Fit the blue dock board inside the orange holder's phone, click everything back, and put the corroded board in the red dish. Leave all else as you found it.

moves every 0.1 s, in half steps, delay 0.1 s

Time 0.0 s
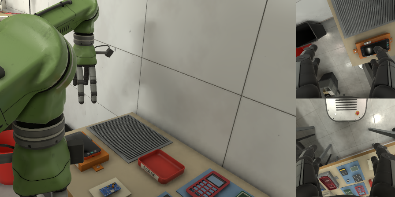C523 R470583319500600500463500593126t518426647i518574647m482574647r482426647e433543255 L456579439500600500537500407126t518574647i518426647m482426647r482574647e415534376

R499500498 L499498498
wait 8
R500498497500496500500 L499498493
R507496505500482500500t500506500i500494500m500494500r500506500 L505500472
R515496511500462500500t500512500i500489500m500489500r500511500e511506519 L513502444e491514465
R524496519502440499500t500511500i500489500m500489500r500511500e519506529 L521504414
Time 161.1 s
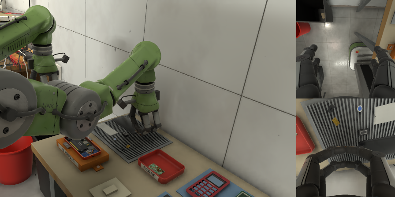C523 R508606429509599506445500583000t519494630i518506631m482505630r482495630e467555357 L420594455500600500568500426126t518574647i518426647m482426647r482574647e381550390

R501498497
hold
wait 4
R482492485500498500500
R461488473500496500500
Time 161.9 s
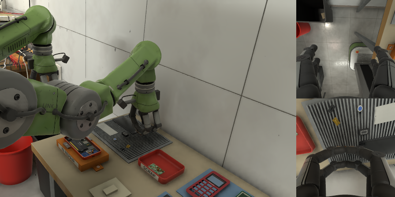C523 R508606429509599506445500583000t519494630i518506631m482505630r482495630e467555357 L420594455500600500568500426126t518574647i518426647m482426647r482574647e381550390

R435484459500492500500
R418482448500488500500
R407486441500488500500
R402490439498488501500
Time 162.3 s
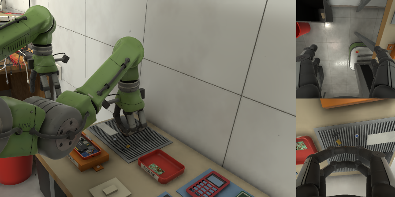C523 R496603422509599507441500580000t519494630i518506631m482505630r482495630e460561349 L420594455500600500568500426126t518574647i518426647m482426647r482574647e381550390

R403496441498488501500
R411502446499488503500e458512441 Le501502502
R440520462
R467534480498496501500
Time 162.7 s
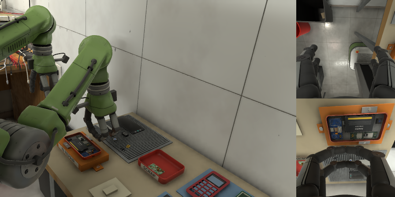C523 R477602410509599508434500575000t519494630i518506631m482505630r482495630e450566336 L420594454500600500568500426126t518574647i518426647m482426647r482574647e381551391

R488528491
hold
R499500498
hold
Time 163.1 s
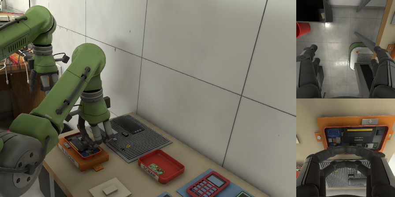C523 R473607408508599507433500574000t519494630i518506631m482505630r482495630e448568332 L420594455500600500568500426126t518574647i518426647m482426647r482574647e381551391

hold
hold
R502500499
R502502499
hold
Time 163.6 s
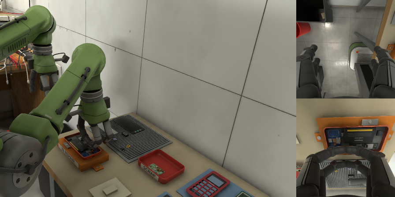C523 R473607408508599507433500574000t519494630i518506631m482505630r482495630e448568332 L420594455500600500568500426126t518574647i518426647m482426647r482574647e381551390

R499502498
R499504498
R499504498
R499504498
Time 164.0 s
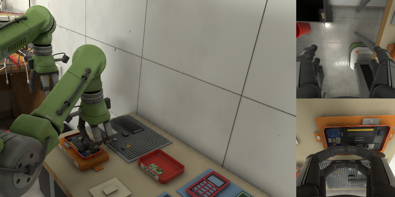C523 R473607408508599507433500574000t519494630i518506631m482505630r482495630e448568332 L420594455500600500568500426126t518574647i518426647m482426647r482574647e381551390

R499506498
R499506498
R499508498
hold
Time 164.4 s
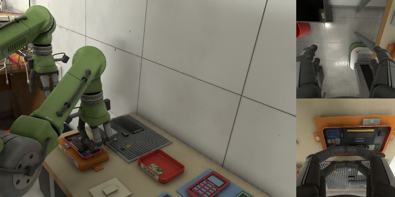C523 R473608408508599507433500574000t519494630i518506631m482505630r482495630e448569332 L420594454500600500568500426126t518574647i518426647m482426647r482574647e381551390

R501508497
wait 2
R501504497i500489494
R501500497
R501496497
R501494497t500506497i500491495m500492496r500508495
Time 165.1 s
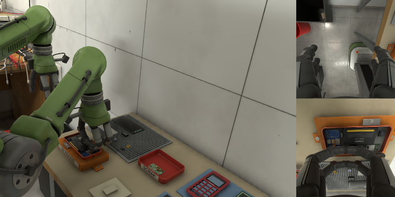C523 R473609408508599507433500574000t519494630i518506630m482505630r482495630e448569332 L420594455500600500568500426126t518574647i518426647m482426647r482574647e381551391

Rt500502499i500497499m500497499r500503499
Rt500499499i500500499m500501500r500499500
Rt500498499i500501499
R499496498t500497499i500502499m500502499r500498499
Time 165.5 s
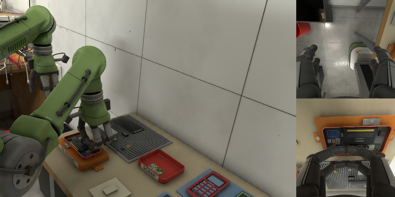C523 R473608408508599507433500574000t519494630i518506631m482506630r482494631e448568332 L420594455500600500568500426126t518574647i518426647m482426647r482574647e381551391

Rt500498501i500503500m500502500r500498500
Rt500498501r500498500
hold
hold
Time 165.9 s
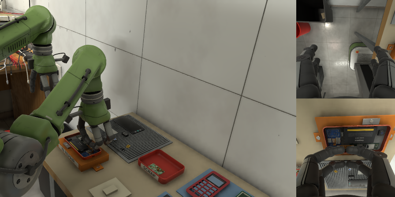C523 R473608408508599507433500574001t519491630i518509630m482508630r482492630e448568332 L420594455500600500568500426126t518574647i518426647m482426647r482574647e381551391

hold
R502478499
R512460504500496500500
R543470519500484500500
R575494533500472500500
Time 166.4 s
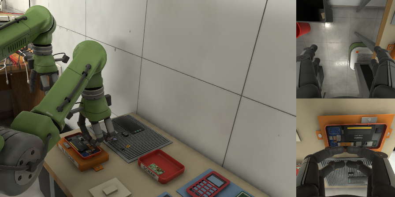C523 R474604408508599507432500573003t519491631i518510631m482509630r482491630e449567333 L420594455500600500568500426126t518574647i518426647m482426647r482574647e381551391

R592508540500466500500
R592514540500466500500
R575512533502472499500
R555508523502480499500
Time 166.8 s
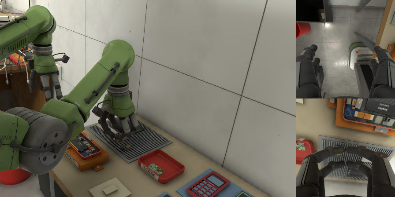C523 R491605416506600508417500556003t519491631i518510631m482509630r482491630e457562343 L420594455500600500568500426126t518574647i518426647m482426647r482574647e381551390

R529504511502488499500
hold
hold
hold
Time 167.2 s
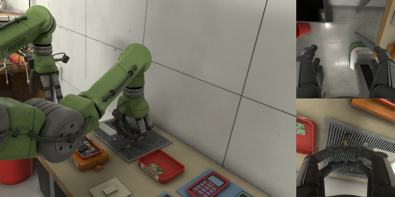C523 R498606420504600509412500548003t519491631i518510631m482509630r482491630e461560347 L420594455500600500568500426126t518574647i518426647m482426647r482574647e381551390

R499520498502498499500
R500538500
R499534498500498500500
R499516498
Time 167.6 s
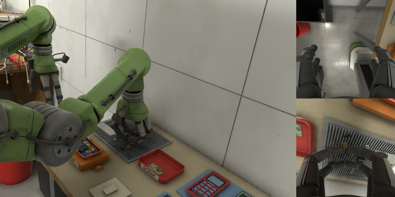C523 R498610420505599509412500547003t519491631i518510631m482509630r482491630e461562346 L420594455500600500568500426126t518574647i518426647m482426647r482574647e381551390

R499506498
R499504498
R499502498
hold
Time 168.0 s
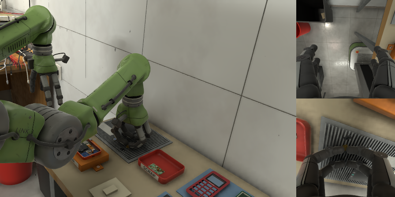C523 R498613420505599509412500547003t519491631i518510631m482509630r482491630e461563346 L420594455500600500568500426126t518574647i518426647m482426647r482574647e381551390

hold
Rt499503500i500497500m500498500r500503500
Rt499505500i500495500m500496500r500505500
Ri500495500m500496500
Rt500502499i500497498m500497499r500503498
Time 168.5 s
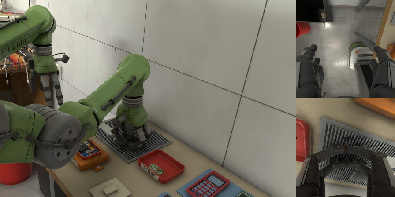C523 R498613420505599509412500547000t518493631i518508631m482507630r482493631e461563346 L420594455500600500568500426126t518574647i518426647m482426647r482574647e381551390

Rt500502498i500496497m500496498r500504497
Rr500504498
Rt500505497i500493496m500492496r500507496
Rt500507495i500489493m500489493r500511493
